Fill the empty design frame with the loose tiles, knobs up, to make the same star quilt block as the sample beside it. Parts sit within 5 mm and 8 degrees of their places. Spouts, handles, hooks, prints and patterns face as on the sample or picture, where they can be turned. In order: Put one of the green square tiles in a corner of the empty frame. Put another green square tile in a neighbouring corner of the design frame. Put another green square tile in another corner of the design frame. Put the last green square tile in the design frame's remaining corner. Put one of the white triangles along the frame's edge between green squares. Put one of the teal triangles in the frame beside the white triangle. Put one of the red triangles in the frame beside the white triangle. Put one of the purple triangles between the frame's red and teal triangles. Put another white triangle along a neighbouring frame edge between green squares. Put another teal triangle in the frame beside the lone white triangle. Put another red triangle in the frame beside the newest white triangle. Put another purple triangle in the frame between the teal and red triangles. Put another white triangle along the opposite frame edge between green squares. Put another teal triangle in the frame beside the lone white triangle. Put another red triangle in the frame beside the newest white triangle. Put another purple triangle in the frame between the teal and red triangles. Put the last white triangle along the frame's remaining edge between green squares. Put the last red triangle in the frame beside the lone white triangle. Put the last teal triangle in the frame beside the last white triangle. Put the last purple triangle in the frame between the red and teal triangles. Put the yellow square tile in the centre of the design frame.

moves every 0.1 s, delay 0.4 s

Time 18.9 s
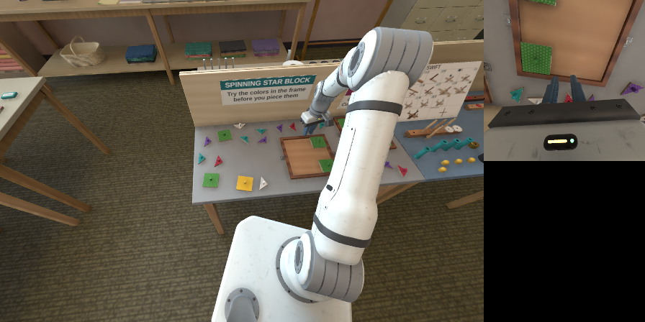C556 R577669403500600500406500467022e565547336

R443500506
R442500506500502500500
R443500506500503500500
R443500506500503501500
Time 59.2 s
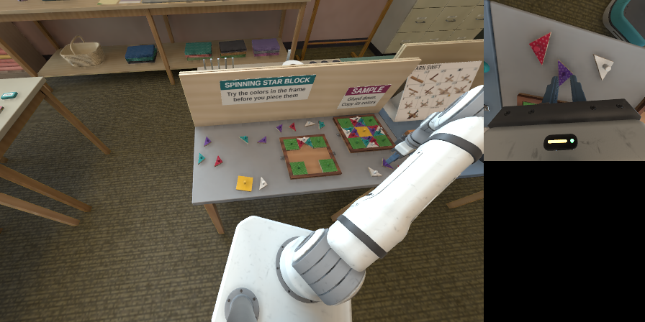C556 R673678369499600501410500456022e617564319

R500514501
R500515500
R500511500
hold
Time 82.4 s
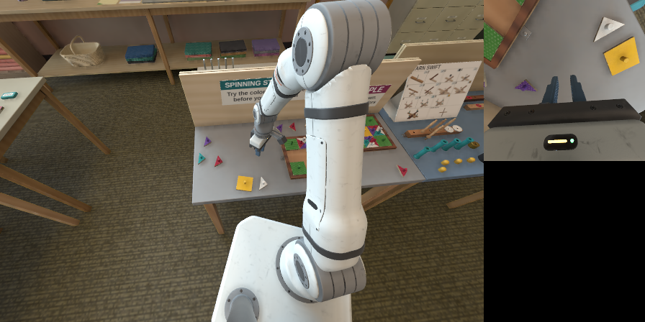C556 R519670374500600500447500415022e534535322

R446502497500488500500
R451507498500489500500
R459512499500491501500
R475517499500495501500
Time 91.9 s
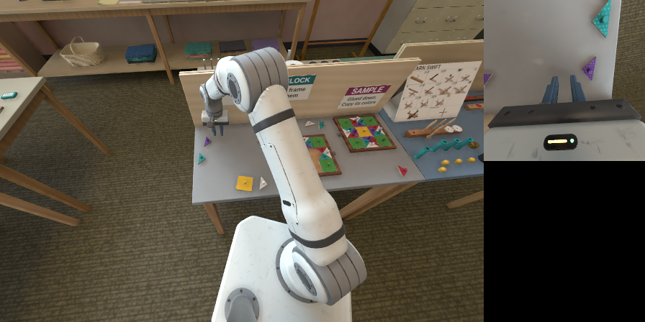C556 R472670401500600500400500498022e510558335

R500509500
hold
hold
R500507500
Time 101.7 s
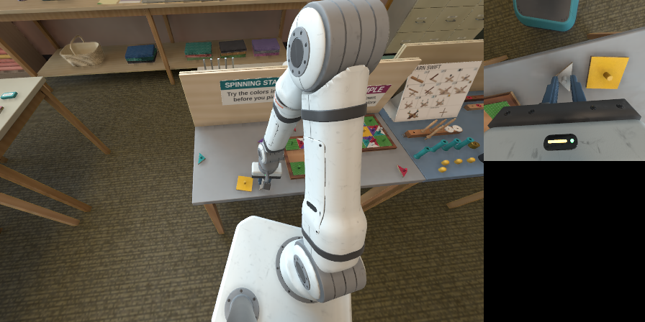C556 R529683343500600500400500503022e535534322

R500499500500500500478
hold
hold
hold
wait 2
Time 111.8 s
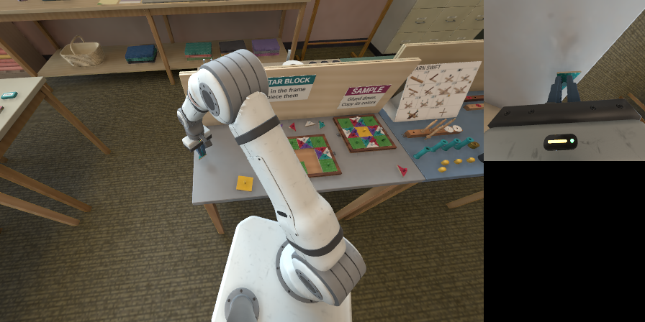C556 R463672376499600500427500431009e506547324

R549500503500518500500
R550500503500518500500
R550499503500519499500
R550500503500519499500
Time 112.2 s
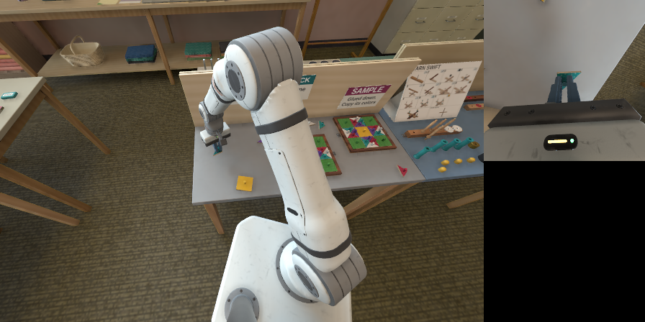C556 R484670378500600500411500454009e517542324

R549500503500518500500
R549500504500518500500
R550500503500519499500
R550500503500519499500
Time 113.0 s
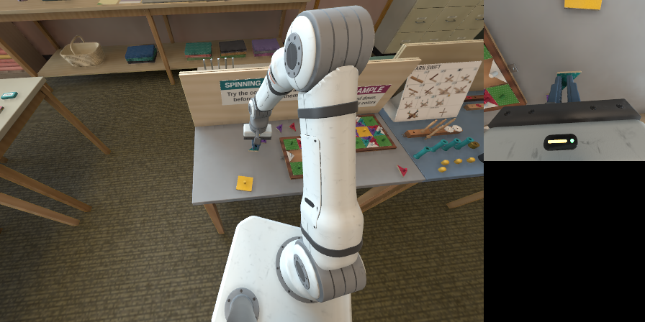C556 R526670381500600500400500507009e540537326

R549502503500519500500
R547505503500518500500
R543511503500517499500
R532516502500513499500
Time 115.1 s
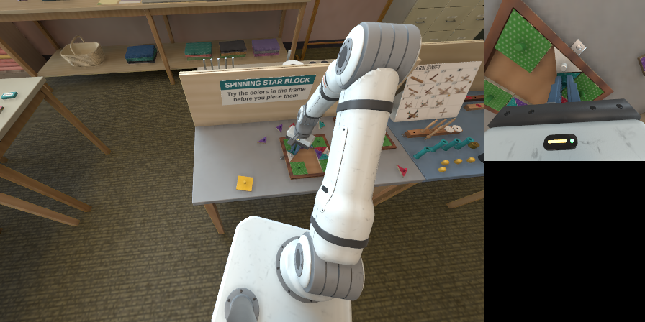C556 R568682385500600500420500559009e561545335

hold
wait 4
R500493500
R500480500
R510471498
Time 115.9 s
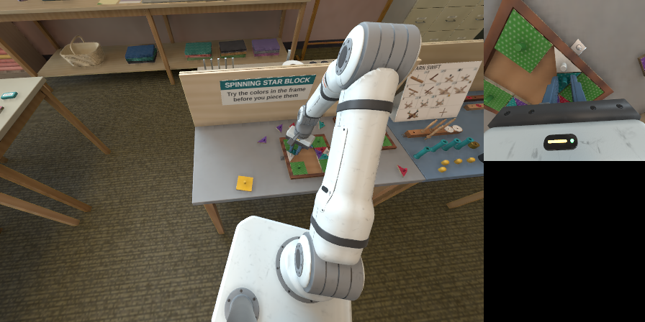C556 R568682385500600500420500559022e561545335

R528471494
R544480491500501500500
R551490489500502500500
R553496489
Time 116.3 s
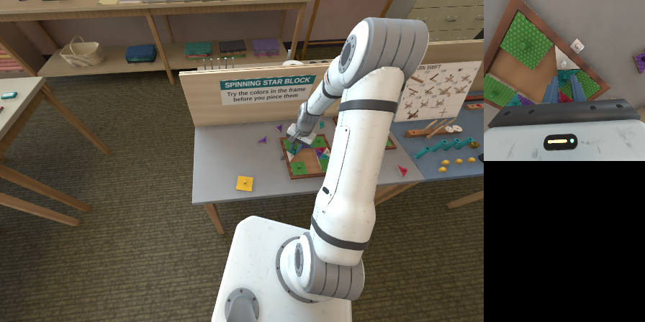C556 R569675384500600501419500559022e562541331

R554499489500501500500
R554500489
R554500488499501500500
R554499489
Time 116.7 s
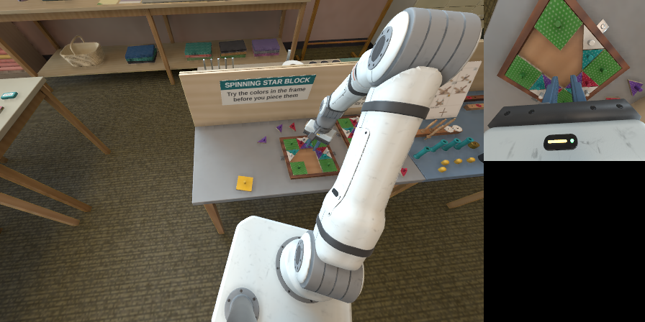C556 R589670380500600501420499561022e572538325

R553500489500502499500
R553500489
R553500489
R554500489500501500500
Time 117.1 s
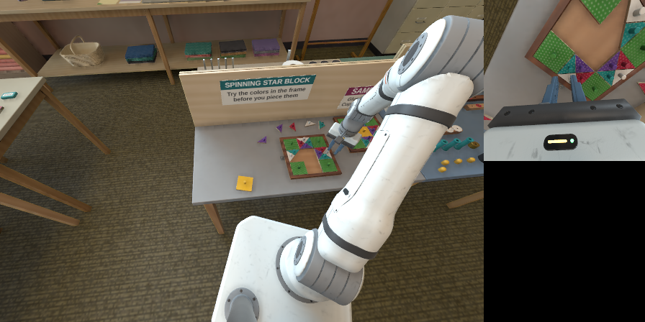C556 R612669376499600500421499562022e584540322

R554500489500502500500
R554500489
R553500488500501499500
R553500488
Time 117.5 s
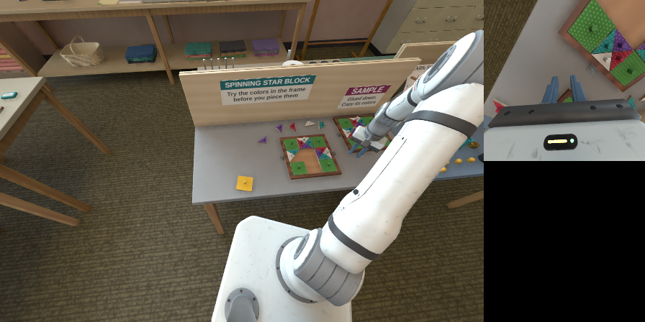C556 R635670371499600501422499563022e596544320

R554499489500501499500
R554500489500502500500
R553502489
R550505490500501499500
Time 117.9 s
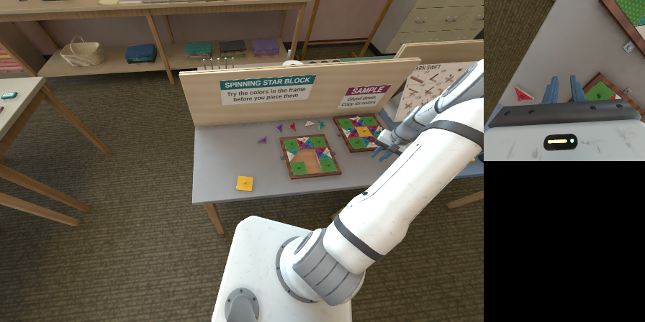C556 R658670367500600501424499564022e607550317

R545509491500501499500
R533514493
R517520496
R505517500
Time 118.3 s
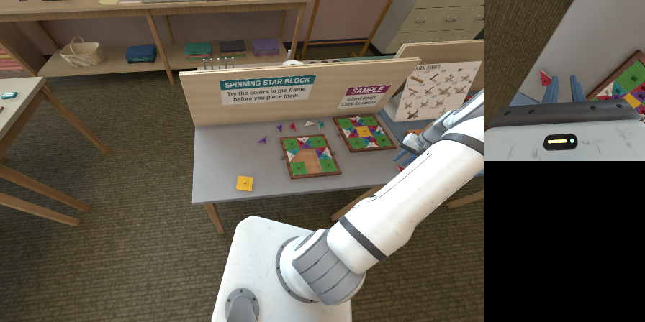C556 R680670362499600501425499566022e619561314

hold
R500501500
hold
hold
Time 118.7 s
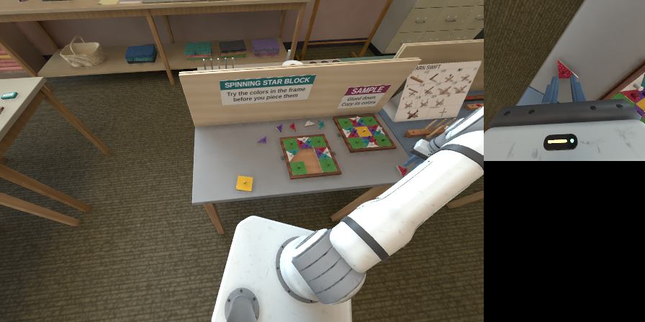C556 R689678360499600501425499566022e625570314

R500507500
R500514500
R500515500
R500510500
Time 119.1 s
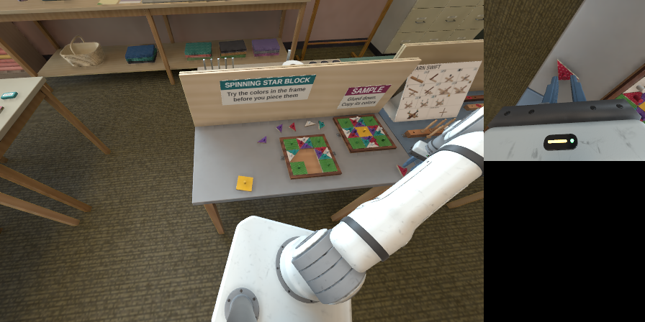C556 R689678360500600501425499566022e625570314

R499505500
hold
R500500500
hold
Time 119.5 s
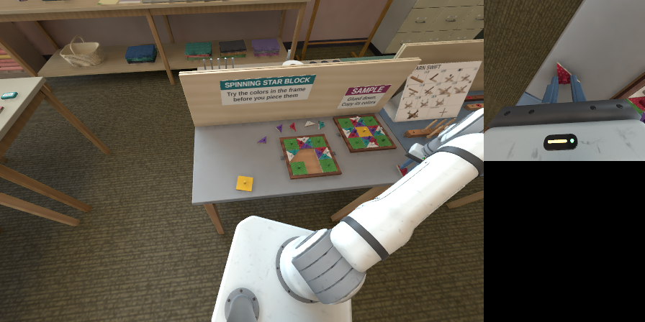C556 R689683360500600501425499566022e626573315

R500500499500500500478
hold
R500500500
hold
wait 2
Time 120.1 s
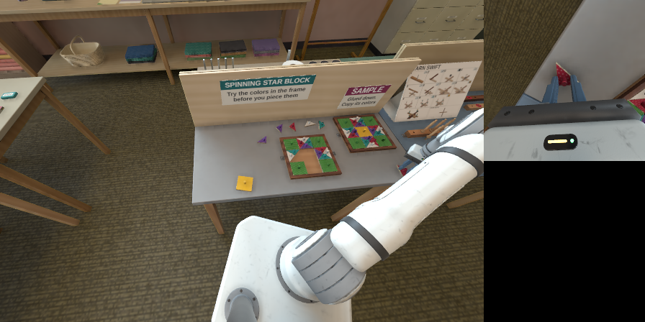C556 R689684360500600501425499566022e626573315

R500497500
R500486500
R497473500500499500500
R484469502500493500500
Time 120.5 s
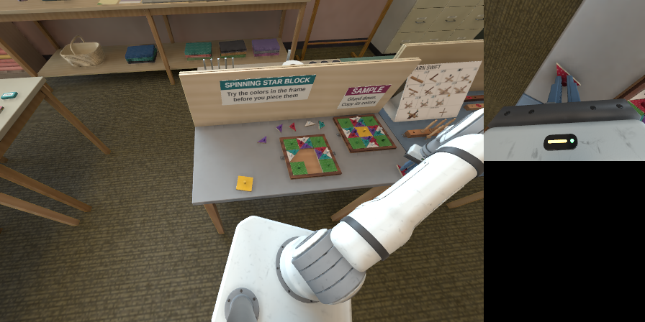C556 R689684360500600501425499566009e626573315

R469472504499486500500
R458481505499482500500
R454490505500481500500
R452497505500480501500
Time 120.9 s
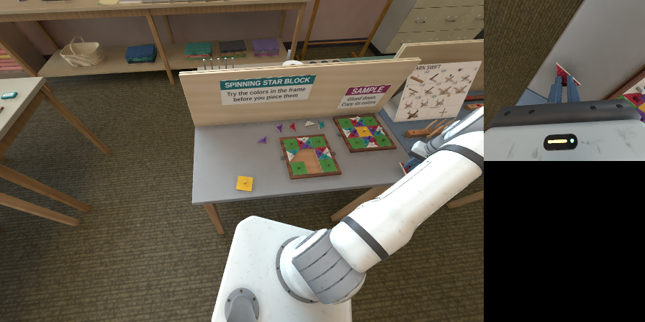C556 R687675361500600501423499563009e623566314

R451499506500480501500
R451499507500481501500
R451499506500481500500
R451500506500481500500
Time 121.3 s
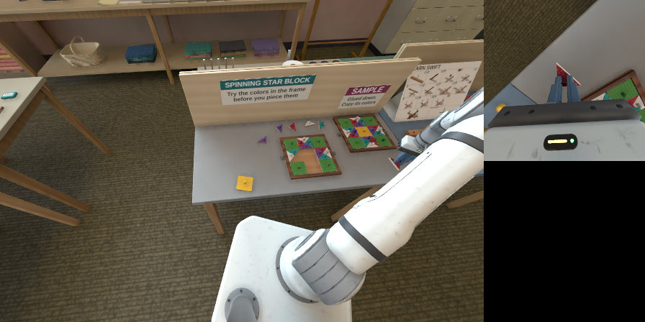C556 R668670363500600500408500540009e612554315

R451500506500481501500
R452500506500481501500
R452499506500481500500
R451499505500481500500
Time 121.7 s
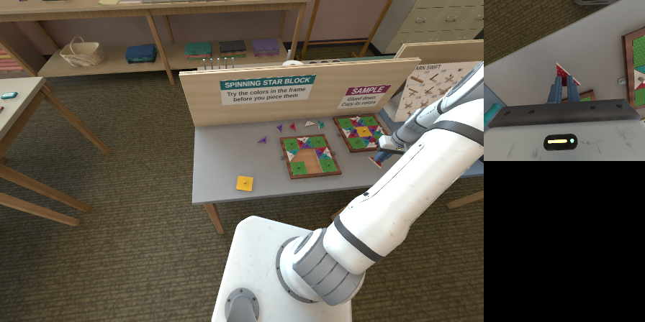C556 R647670365500600500401500513009e602546316

R451500505500481501500
R452500506500481501500
R452500506500481501500
R452499506500481500500
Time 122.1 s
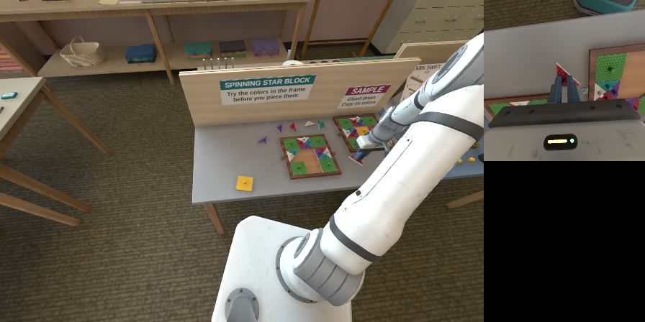C556 R626670368500600500401500484009e591540318

R451500506500481500500
R451500506500481501500
R452500506500481501500
R452501506500481501500
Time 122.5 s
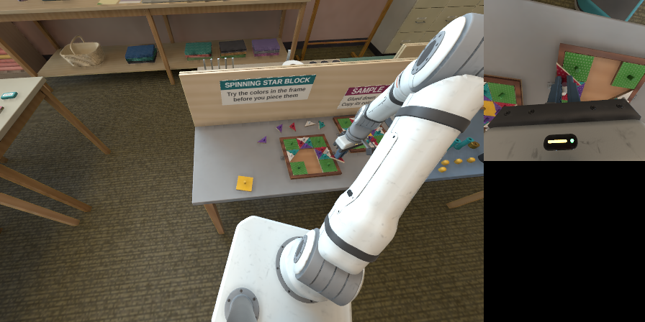C556 R606670370500600500409500458009e581537320

R452503506500481500500
R455507506501481500500
R461513504500483501500
R476519502500490501500
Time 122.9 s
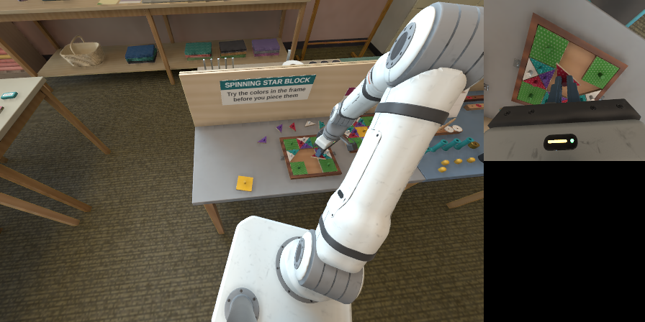C556 R585670373500600500425500434009e570535322

R490520501
R498513501
hold
R500500500
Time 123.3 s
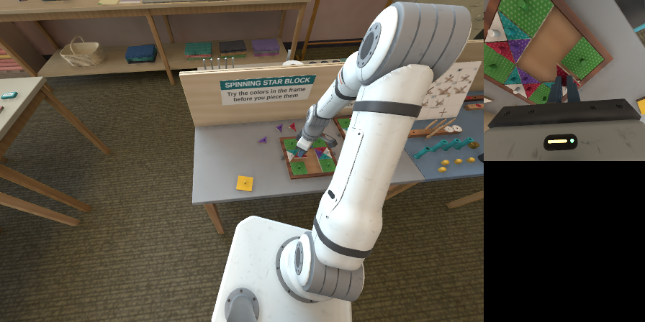C556 R570675374500600500442500419009e562537327

R500499500500499500500
hold
R500500500
hold
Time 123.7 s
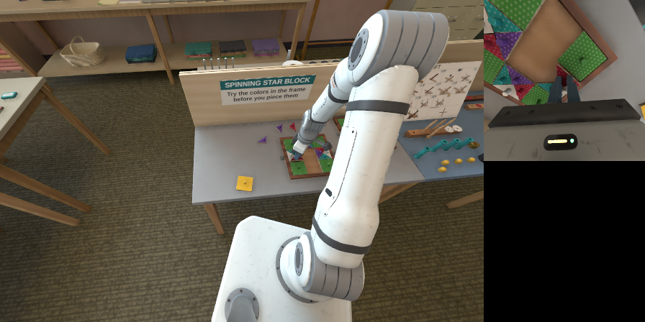C556 R569679374499600500442500419009e562539329

R501505499
R501509499
R500509500
R499507500
hold
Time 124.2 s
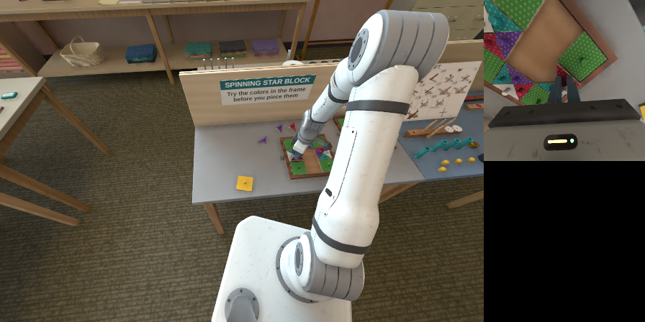C556 R569679374499600500443500418009e562539329

hold
hold
R500500500500499500513
hold
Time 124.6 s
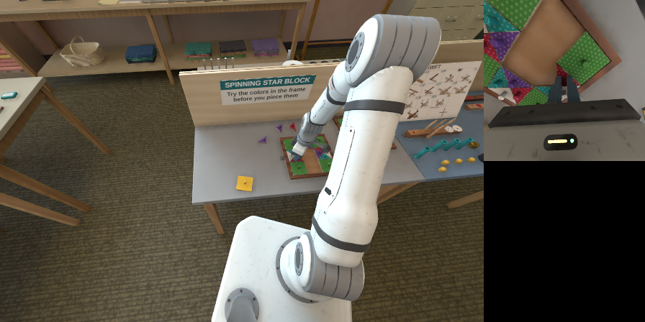C556 R569682374499600500443500418009e563541331

hold
hold
hold
hold
R500493500
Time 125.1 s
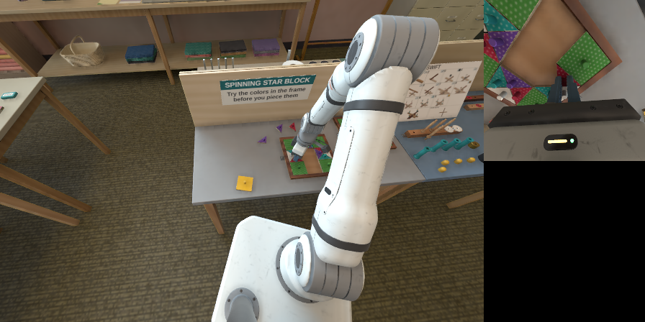C556 R569682374499600500443500418018e563541331

R500480500
R497471509502507500500
R492472525504519501500
R488480540506528503500
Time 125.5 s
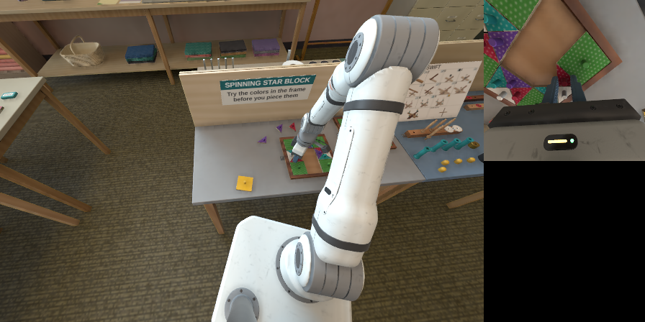C556 R569682374499600500443499418022e562541331

R487489547507532503500
R487495549507532503500
R486498550507532503500
R486500550508532503500
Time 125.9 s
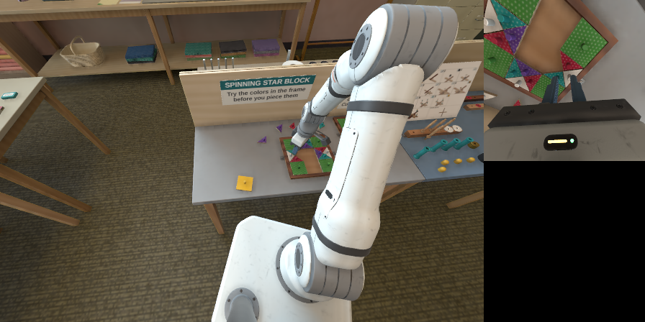C556 R566671384498600506425502433022e560537326

R486501550508532503500
R487504548508531503500
R489508544507530503500
R492514532505523502500
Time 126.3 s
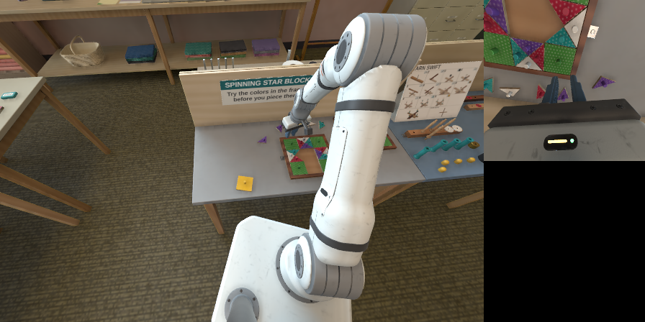C556 R560670405499599516403503475022e556542333

R496519517503511501500
R499516505
R500508500
hold
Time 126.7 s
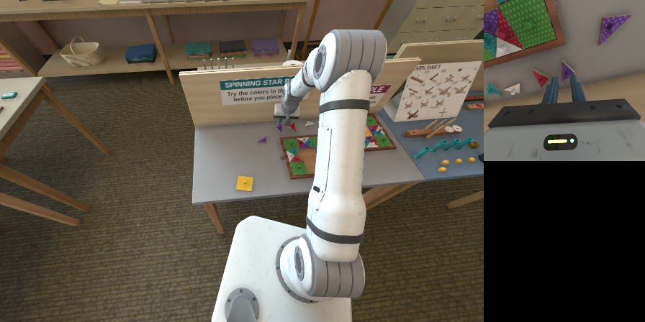C556 R555673422504597524401500516022e552551341

hold
hold
R501507502
R501513504
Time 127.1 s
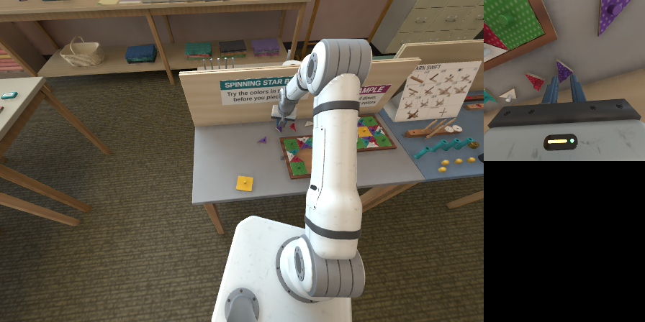C556 R555677424504597526402500518022e552554344

R501515504
R500510503
R500505501
hold
hold
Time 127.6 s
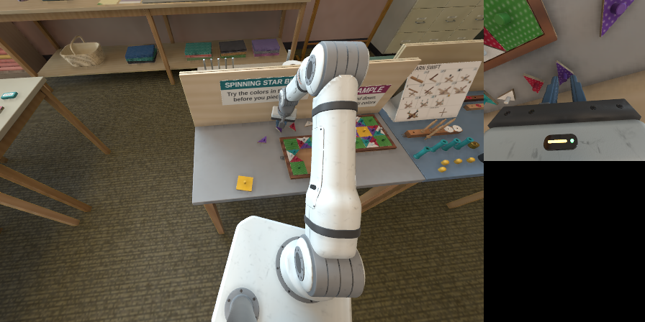C556 R555681425504597526402500518022e552557346

hold
R500500499500501500478
hold
R500500500500500500500
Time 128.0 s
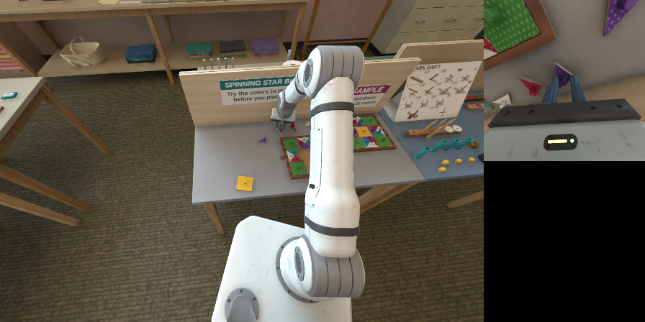C556 R555683426504597526402500518022e552558347

R500499500
hold
hold
R500493500
R500481500
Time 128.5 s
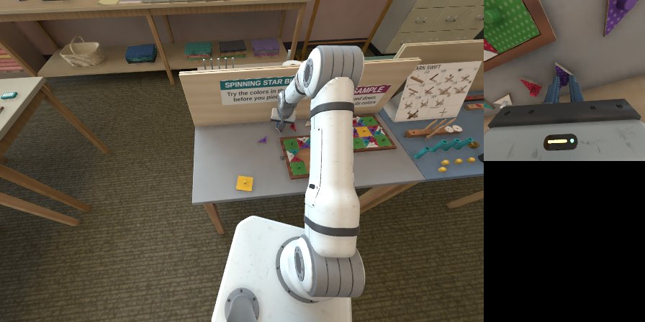C556 R555683426504597526402500518010e552558347

R503471492500498500500
R509469478500495500500
R514475465500492500500
R518485457500491500500
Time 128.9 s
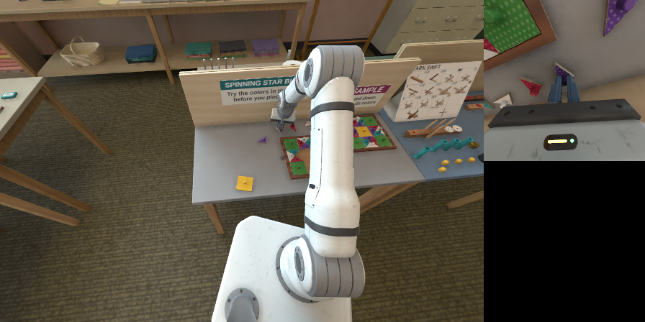C556 R555681425504597525402500519009e552556345

R519493453499491500500
R520498452499491500500
R519500452499491500500
R519502452500491500500
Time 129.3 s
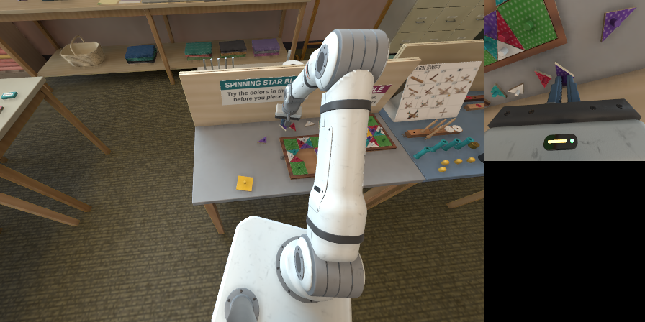C556 R559670415502596526401500510009e556544335

R518506456500491500500
R516512461499492500500
R511517473499494499500
R506520486
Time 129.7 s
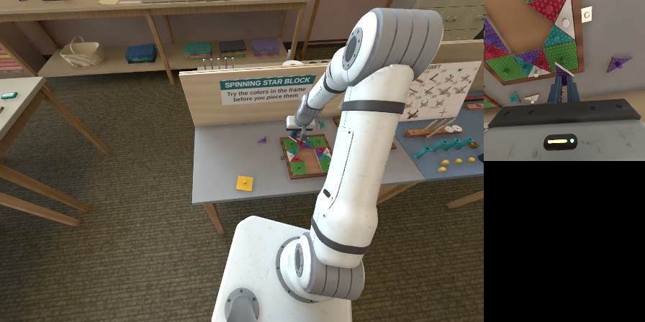C556 R568669395499597526400500497009e562536325

R502517495
R500509499500499500500
hold
R500500500
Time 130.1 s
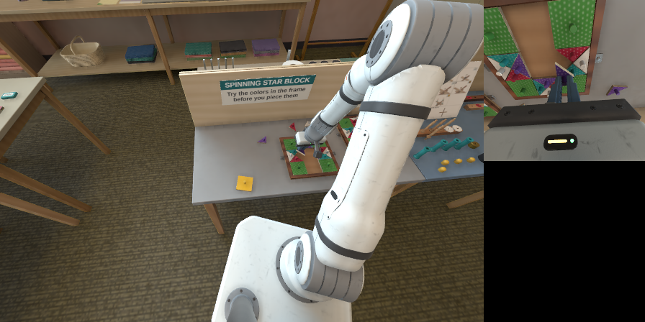C556 R574674381497597526401500487009e566536325

hold
hold
R500504500
R499508500500501500500
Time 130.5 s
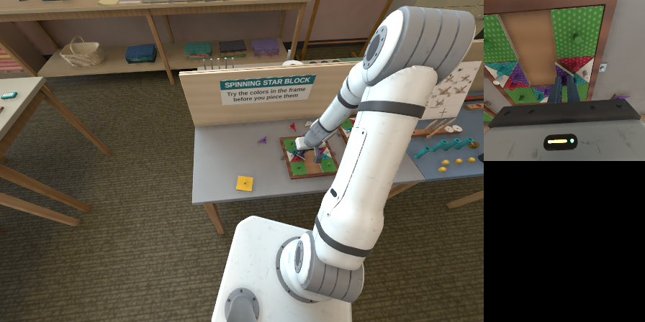C556 R574678380497597525401500486009e567537326

R498509500
R497507500
R498504499
hold
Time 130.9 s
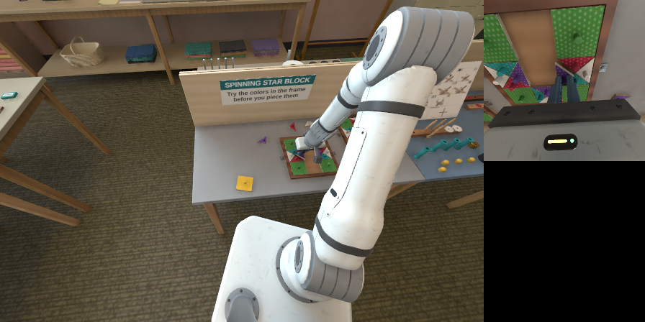C556 R574679381497597525401500487009e567539328

hold
R500500500500500500513
hold
hold
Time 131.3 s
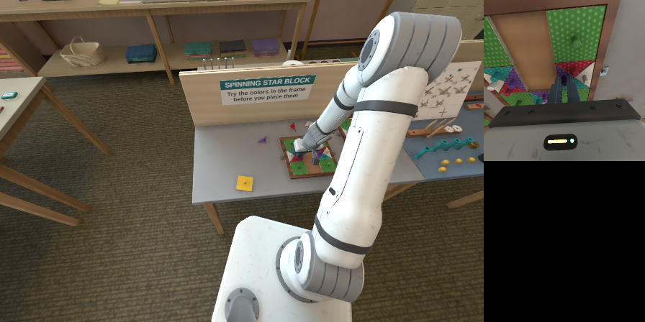C556 R573682381497597526401500487009e567540329

hold
R500498500
R500486500
R501474503
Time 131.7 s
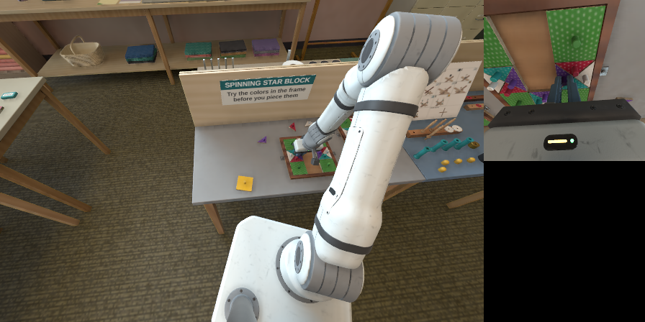C556 R573682380497597526401500487019e567540329

R508470519500499500500
R517476536
R523487547500498500500
R524494551
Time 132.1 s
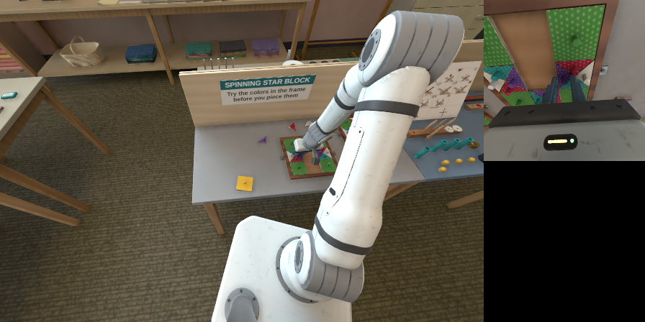C556 R573678380497597526401500487022e566536325

R523498552500498500500
R523500552500498500500
R524501552501498500500
R523502551501498500500
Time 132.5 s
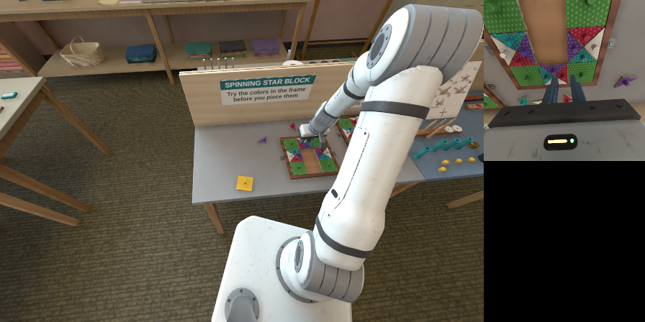C556 R580670396496597526401500485022e569540328

R521506547
R518511540501499500500
R511516525501499500500
R504518510
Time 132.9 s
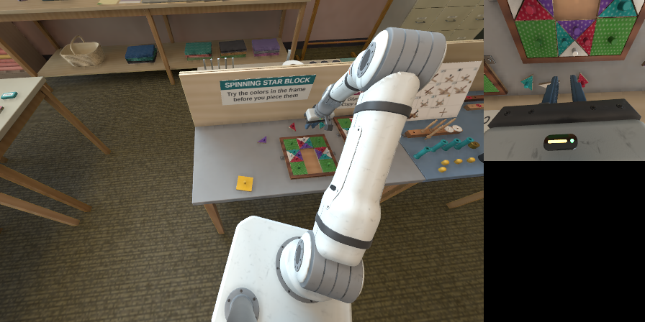C556 R590670418495597525402500482022e574552339

R500513502
hold
hold
R500499499
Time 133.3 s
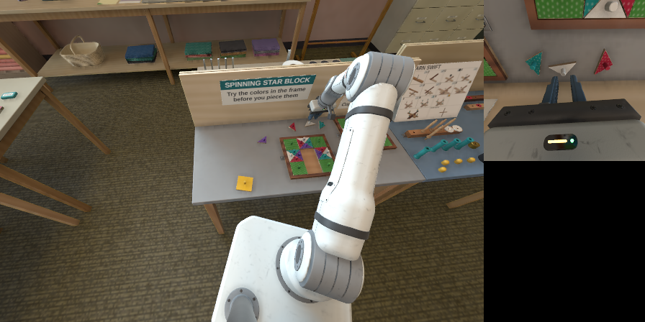C556 R596675432494597525402499480022e577564346

hold
hold
R500507502
R499514504
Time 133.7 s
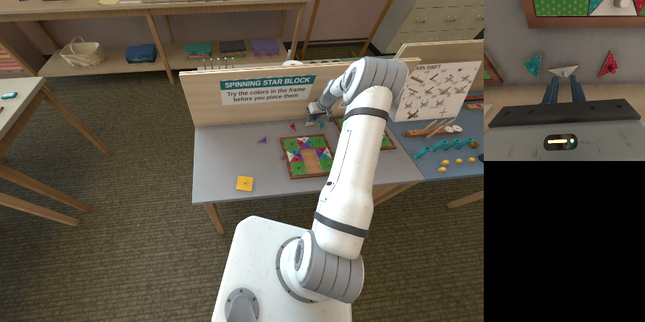C556 R596677433495596526402500481022e578564346

R499515504
R500510503
R500505501
hold
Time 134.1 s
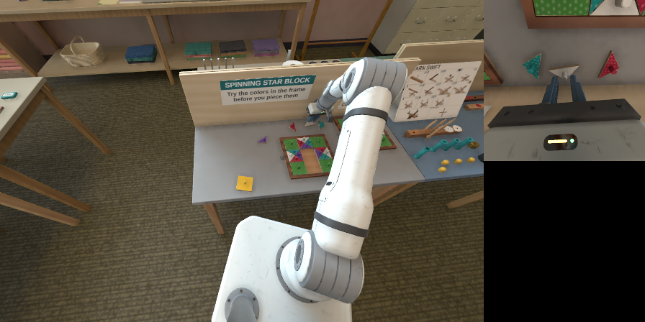C556 R596680433495596526402500481022e578567348

hold
hold
R500499499500500500478
hold
